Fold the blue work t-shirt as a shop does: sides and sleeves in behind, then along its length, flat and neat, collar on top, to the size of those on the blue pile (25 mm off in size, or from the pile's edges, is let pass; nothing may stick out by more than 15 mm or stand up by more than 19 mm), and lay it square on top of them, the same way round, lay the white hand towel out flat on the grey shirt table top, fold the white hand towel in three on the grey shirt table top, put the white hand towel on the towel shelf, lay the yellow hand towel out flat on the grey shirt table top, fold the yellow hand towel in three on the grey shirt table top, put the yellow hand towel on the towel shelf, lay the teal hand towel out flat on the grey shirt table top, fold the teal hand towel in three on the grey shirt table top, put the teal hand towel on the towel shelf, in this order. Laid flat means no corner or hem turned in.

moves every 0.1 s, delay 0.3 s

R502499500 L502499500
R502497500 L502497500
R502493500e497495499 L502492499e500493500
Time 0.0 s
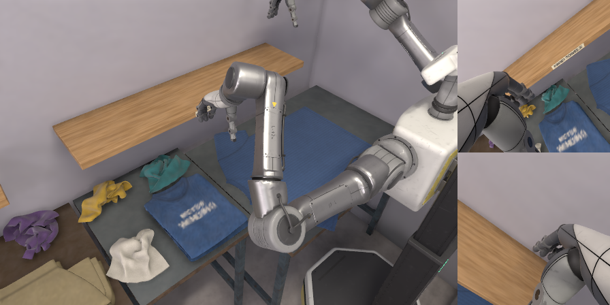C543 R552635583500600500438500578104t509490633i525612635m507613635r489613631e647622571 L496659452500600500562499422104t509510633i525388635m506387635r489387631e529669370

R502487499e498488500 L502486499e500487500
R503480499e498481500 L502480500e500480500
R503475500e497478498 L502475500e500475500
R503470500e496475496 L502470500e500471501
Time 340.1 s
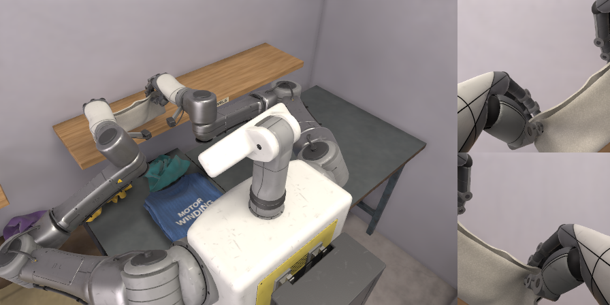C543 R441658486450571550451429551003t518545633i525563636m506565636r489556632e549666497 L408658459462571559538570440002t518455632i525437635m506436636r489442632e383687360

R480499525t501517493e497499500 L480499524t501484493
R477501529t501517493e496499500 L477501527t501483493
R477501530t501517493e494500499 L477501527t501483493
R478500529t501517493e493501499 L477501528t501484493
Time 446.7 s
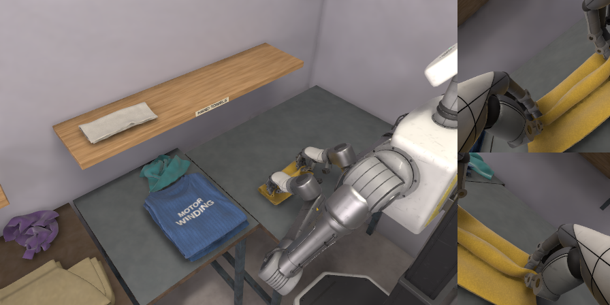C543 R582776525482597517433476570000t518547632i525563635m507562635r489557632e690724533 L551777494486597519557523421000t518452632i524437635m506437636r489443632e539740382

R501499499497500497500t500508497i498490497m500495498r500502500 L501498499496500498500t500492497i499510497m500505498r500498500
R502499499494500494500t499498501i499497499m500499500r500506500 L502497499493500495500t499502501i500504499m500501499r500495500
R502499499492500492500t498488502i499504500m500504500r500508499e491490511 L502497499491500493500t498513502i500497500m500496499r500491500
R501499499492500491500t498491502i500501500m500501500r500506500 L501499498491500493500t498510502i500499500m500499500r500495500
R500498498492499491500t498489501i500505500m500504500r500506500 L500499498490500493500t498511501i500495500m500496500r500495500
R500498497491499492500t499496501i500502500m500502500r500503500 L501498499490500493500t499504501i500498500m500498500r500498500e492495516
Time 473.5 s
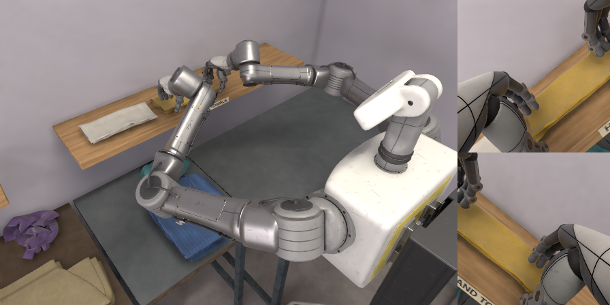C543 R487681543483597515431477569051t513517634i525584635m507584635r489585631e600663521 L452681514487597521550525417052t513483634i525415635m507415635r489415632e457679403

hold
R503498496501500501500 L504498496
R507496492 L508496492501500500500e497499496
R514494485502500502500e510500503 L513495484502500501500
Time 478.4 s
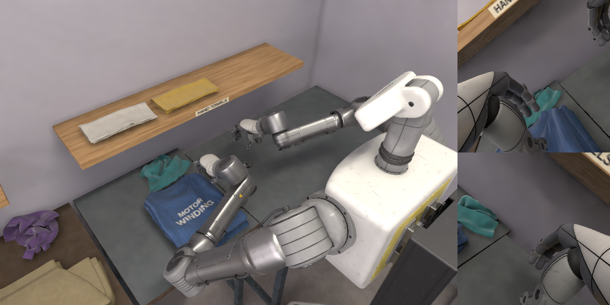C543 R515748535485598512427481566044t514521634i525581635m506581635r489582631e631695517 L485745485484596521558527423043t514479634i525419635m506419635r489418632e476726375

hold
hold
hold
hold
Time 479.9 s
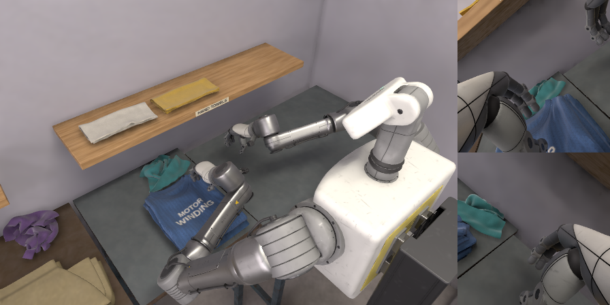C543 R502751526486598511426482565044t514521634i525581635m506581635r489582631e617695507 L474748474484597520560525424043t514479634i525419635m506420635r489419632e464727364

B504511500
B512512500
B523523500
B532533500
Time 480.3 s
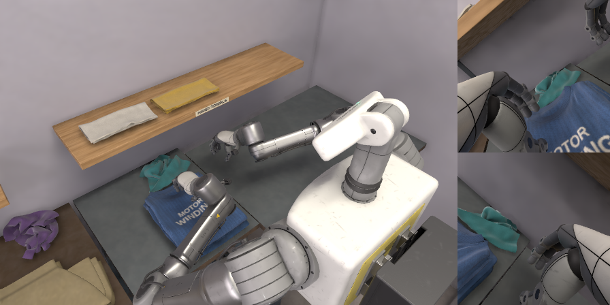C543 R493750519486598511426482565044t514521634i525581635m506581635r489582631e609695500 L465747467484597520560525424043t514479634i525419635m506420635r489419632e456727358

B538539499
R496499496500500499500 B539540500
B534535499
B525525499
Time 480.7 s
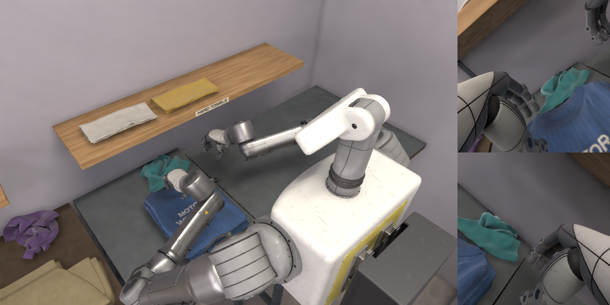C543 R476751521486598511426482565044t514521634i525581635m506581635r489582631e591695502 L448748469484597520560525424043t514479634i525419635m506420635r489419632e439727359

B513513500
hold
hold
hold
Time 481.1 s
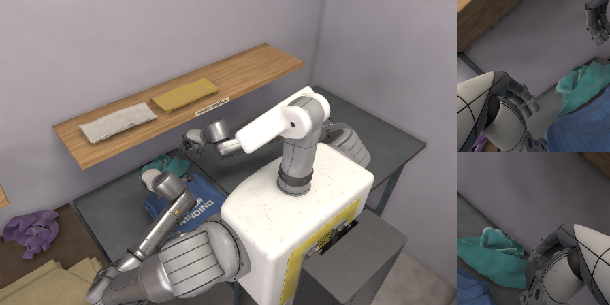C543 R461751522487599511426483565044t514521634i525581635m506581635r489582631e577694503 L433748471485597520560525424043t514479634i525419635m506420635r489419632e424727361

hold
hold
hold
hold
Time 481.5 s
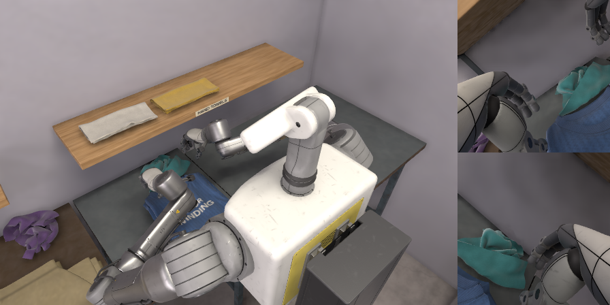C543 R462750522486598511426483565044t514521634i525581635m506581635r489582631e577694503 L434747470484597520560526424043t514479634i525419635m506420635r489419632e424727361

hold
hold
hold
R499500500
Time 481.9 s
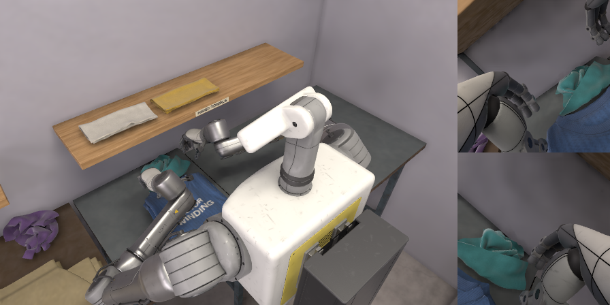C543 R462751522486598511426483565044t514521634i525581635m506581635r489582631e577694503 L434747470484597520560525424043t514479634i525419635m506420635r489419632e424727361

R498502502501501501500i500499500m500499500r500499500
R497505505503503502500
R497509508504504504500t500502500i500499500m500498500r500498500
R495513512504505505500t500504500i500499500m500499500
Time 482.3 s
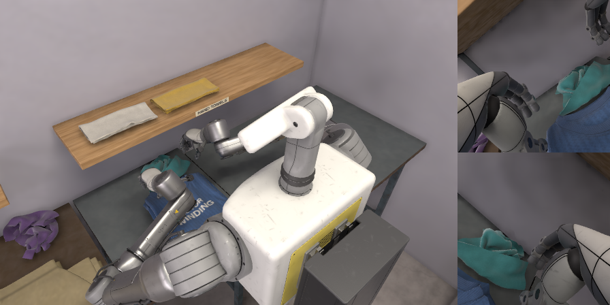C543 R461751523486598511427482566043t514521634i525581635m506581635r489581631e577695503 L434748470484597520560525424043t514479634i525419635m506420635r489419632e424727361

R493516515505506505500t501508499i500496500m500498500r500498500
R489516516506507505500t500501500i500498500
R487516517505507505500t500504499i500497500m500498500r500498500
R485515518503507503500t500498500i500499500
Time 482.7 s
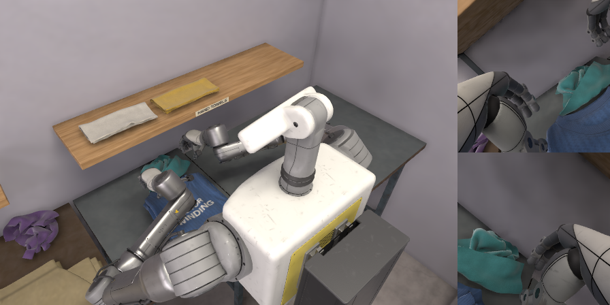C543 R459756528482597517433475569037t514525634i525579635m506579635r489579631e575702499 L434747470484597520560525424043t514479634i525419635m506420635r489419632e424727361

R484514519501507501500t500499500i500499500m500499500e472507492
R483513520500507500500t500501500i500499500r500498500
R484513520499507499500t500506499i500496499m500498499r500498500
R485512517498506499500t500499500i500499500m501500500
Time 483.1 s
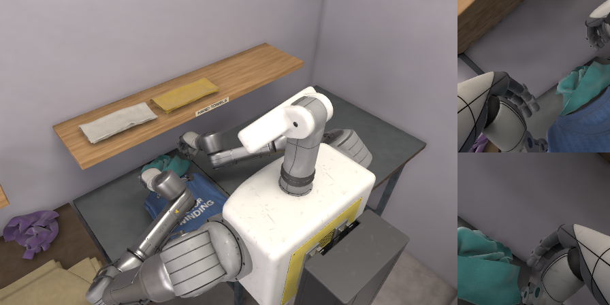C543 R453763536480595523441469574034t515526634i525576635m506577635r489577631e566708495 L434747470484597520560525424043t514479634i525419635m506420635r489419632e424727361

R487510514498506498500t500503500i500498500m500498500r500499500
R488510511495505496500t500498501i500501501m500500501
R488509510493505495500t499500500i500499500r500499500
R489508509491504495500m500499500
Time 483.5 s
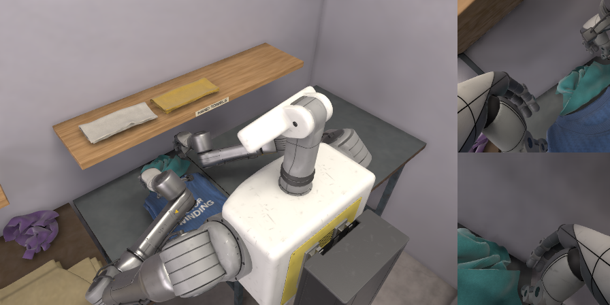C543 R447769544484596522447473580031t515528634i525574635m507576635r489575631e554709492 L433748470484597520560525424043t514479634i525419635m506420635r489419632e424727361

R491508507491504494500
R493508506491503494500
R495508504491503494500m500499500
R497505504492502495500
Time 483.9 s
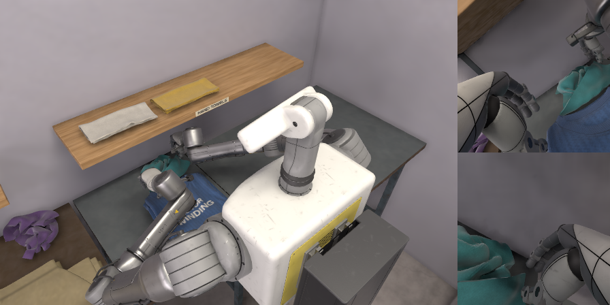C543 R443774548492599510450487586030t515528634i525573635m507575635r489575631e541705490 L433748470484597520560525424043t514479634i525419635m506420635r489419632e424727361

R498502502494501496500
R499501501496501497500
R500500499
R500498498499500500500
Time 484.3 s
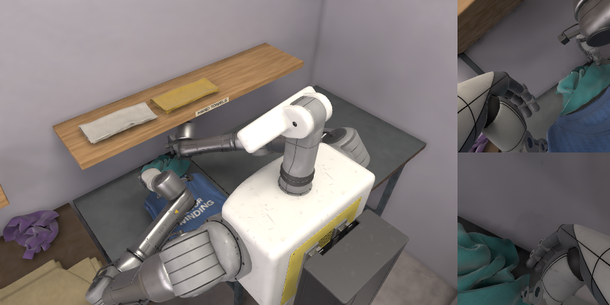C543 R441777549500600499452501588029t515528634i525573635m507574635r489575631e530701486 L433748470484597520560525424043t514479634i525419635m506420635r489419632e424727361

hold
R502498499500500500500
hold
hold
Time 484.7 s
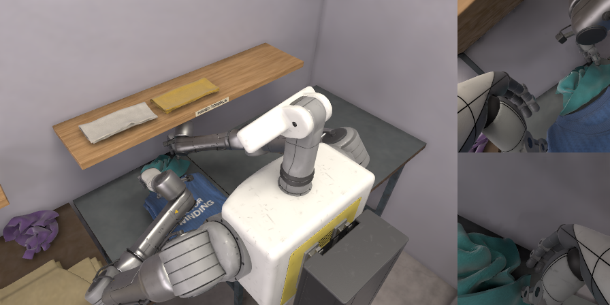C543 R441777549501600496453504588029t515528634i525573635m507574635r489575631e527700485 L433748470484597520560525424043t514479634i525419635m506420635r489419632e424727361

R502501497499500499500m500499500r500499500
R503503497t500502500i500499500r500496500
R503503497498500499500t500508498i500496499m500497499r500494500
R502503497498500499500t500501500i500499500m500499500r500499500
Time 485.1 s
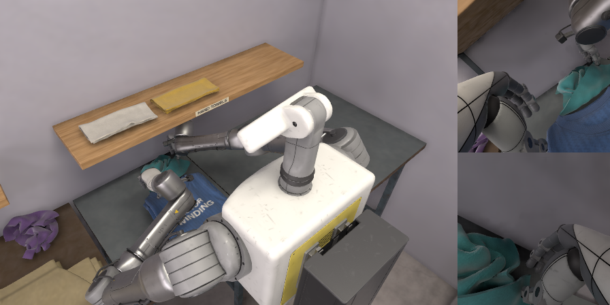C543 R441778549501600496453504588029t515528634i525573635m507573635r489574631e527700485 L433748470484597520560525424043t514479634i525419635m506420635r489419632e424727361

R501502497498500499500t500501500i500499500m500499500r500498500
R502501498t499496502i500501501r500502500
Rt500501500i500499500r500499500
Rt500499500i500501500r500502500
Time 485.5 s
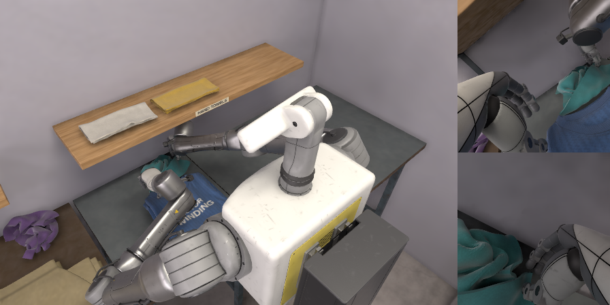C543 R441780549503600493453508588024t515531633i525571635m507572635r489570631e523700482 L433748470484597520560525424043t514479634i525419635m506420635r489419632e424727361

hold
Ri500501500
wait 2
R503497497
hold
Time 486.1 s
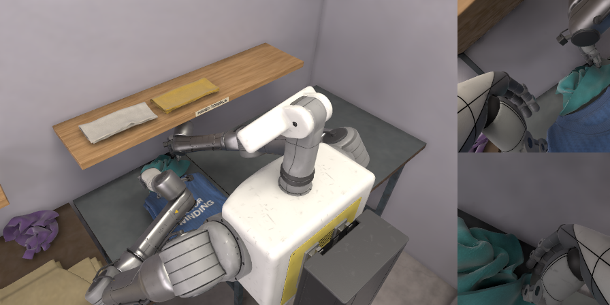C543 R441780549503600493453508588026t515530634i525572635m507571635r489572631e523700482 L433748470484597520560525424043t514479634i525419635m506420635r489419632e424727361

R504498497
hold
hold
R502498498
R501500498498500499500t500501500r500498500e485494493
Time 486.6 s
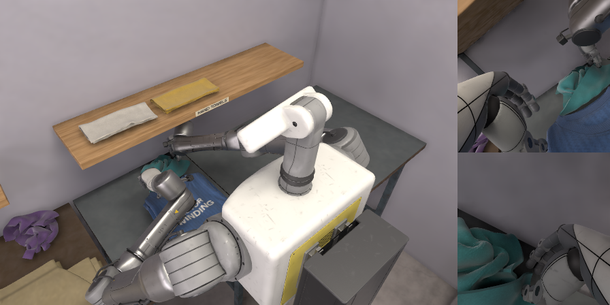C543 R441780549503600493453508588026t515530634i525572635m507571635r489572631e524700483 L433748470484597520560525424043t514479634i525419635m506420635r489419632e424727361

R501501498496500497500t500505499i500498499m500499499r500495500e468487482
R500499497495500497500t500502500i500498500m500498500r500498500e463485478
R501496496t500502500i500499500m500499500r500498500e474486484
R501494495498499499500t500507499i499497500m500498500r500498500e487488495
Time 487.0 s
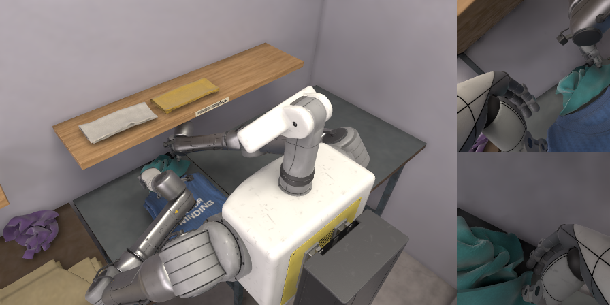C543 R441781549504599491453510588025t515530634i525572635m507571635r489571631e520698481 L434748470484597520560525424043t514479634i525419635m506420635r489419632e424728361

R504494496498500499500t500500501i500499501m500498501r500499500e496485504
R508498496t500501501i500497501m500496501r500498500e501487509
R509498497499501499500t500498501m500499500e504490510
R506497495t501509497i500494498m500497498r500495500e507491512
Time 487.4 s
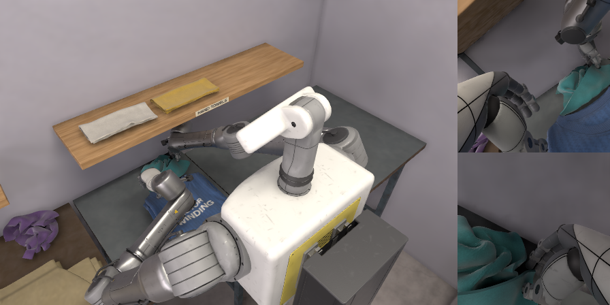C543 R440780548506599486452515587017t516536633i524569635m507569635r489567631e512693478 L433748470484597520560525424043t514479634i525419635m506420635r489419632e424728361

R504496494500500500500t502518494i499490496m500495498r500495500
R505495495502500501500t502522492i499489496m500493498
R506496494503500502500t501515495
R506498494504500502500t500512495
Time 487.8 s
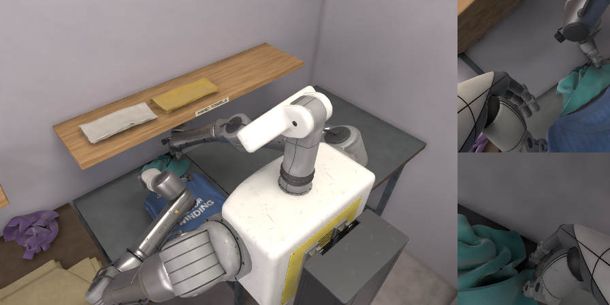C543 R441780548507599485454517587009t517540633i525564634m507566634r489564631e515687483 L433748470484597520560525424043t514479634i525419635m506420635r489419632e424727361

R504498494504500503500t500512495i498491497r500499500
R503499495503500503500t500512495m500498500r500498500
R503499495502500502500t500512495
R503499497501500501500t500512495i499489496
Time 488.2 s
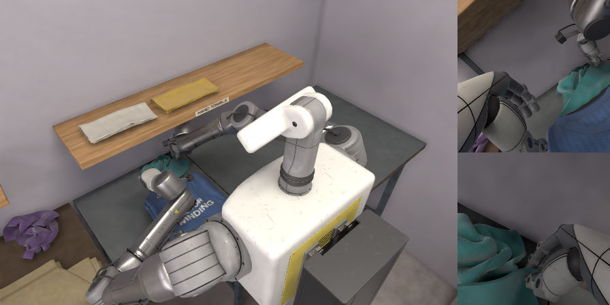C543 R443780546505599490453511588000t518547631i525562634m507560633r489561631e522682491 L434747470484597520560525424043t514479634i525419635m506420635r489419632e424727361

Rt500512495m500498499r500499500
R502497498502500501500t500512495
R502494497504500502500t500513495
R503490497507499504500t500513495
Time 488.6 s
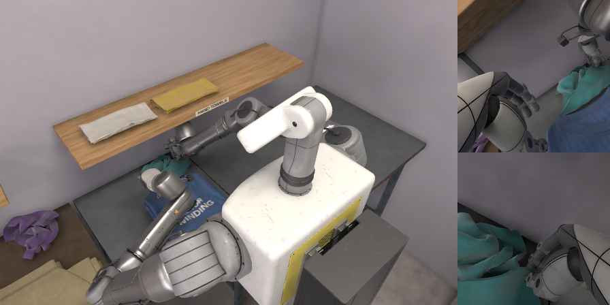C543 R443780546503600493453508588000t518548631i525563634m506559633r489559631e524681493 L433748470484597520560525424043t514479634i525419635m506420635r489419632e424727361

R505488498509498505500t500513495e514494511
R505491498508498505500t500513495i498488496r500499500e512496508
R503495498t500512495m500498500
Rt501513495i498487496
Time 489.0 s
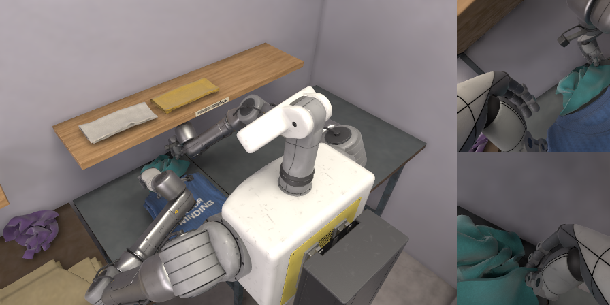C543 R443777545499600500452499588000t518549631i525563635m507558633r489559631e529678497 L433748470484597520560525424043t514479634i525419635m506420635r489419632e424727361

Rt501513494
Rt501514494i498486495m500498499r500499500
Rt501514494m500497499
Rt501514494
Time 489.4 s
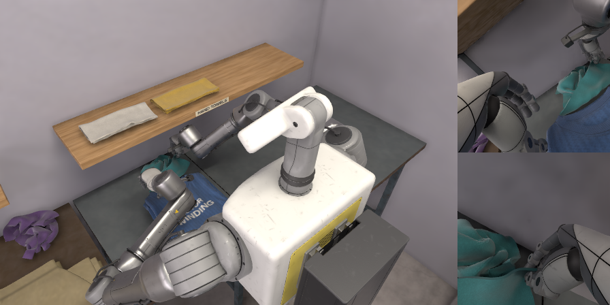C543 R444776546496600506451493587000t518549632i525563635m507558633r489558631e531677498 L433748470484597520560525424043t514479634i525419635m506420635r489419632e424727361

R501499500t501514494r500499500
R500499500t501514494
Rt501514494
Rt501514493
Rt501514493
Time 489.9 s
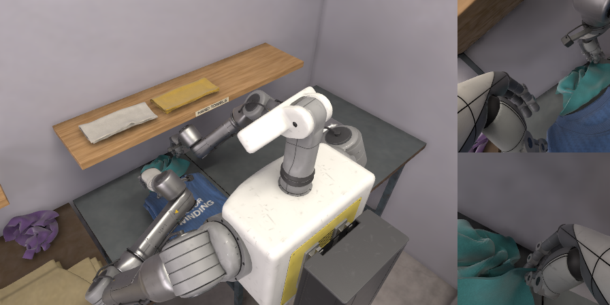C543 R444776546496600506451493587000t518549632i526563635m507556633r489556631e531678498 L434747470484597520560525424043t514479634i525419635m506420635r489419632e424727361

Rt501514494
R502498500t501514494
R503498501501499501500t501514494
R506497504502498502500t501514494
R508498506503497502500t501514494
R510497508504497503500t501514494
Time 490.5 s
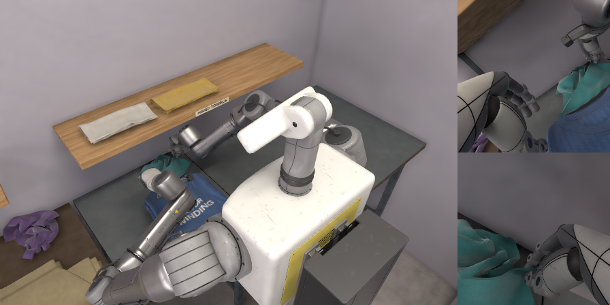C543 R444775546496600506451493587000t518549632i526563635m507556633r489556631e531678498 L433748470484597520560525424043t514479634i525419635m506420635r489419632e424727361

R511497508505496503500t501514494
R512496509505496503500t501514494
R512497508504496503500t501514494
R512497508503496503500t501514494
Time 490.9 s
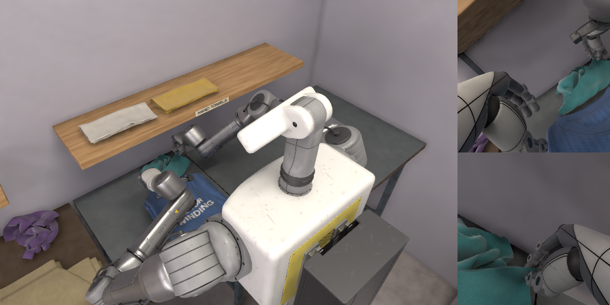C543 R447774550492599512447486584000t519549632i526563635m507556633r489556631e537679501 L433748470484597520560525424043t514479634i525419635m506420635r489419632e424727361

R512497509503496503500t501514494
R513498510503496503500t501514494
R513499511502496502500t501514494i496486495e512505502
R514499511501496502500t501514494e510504502
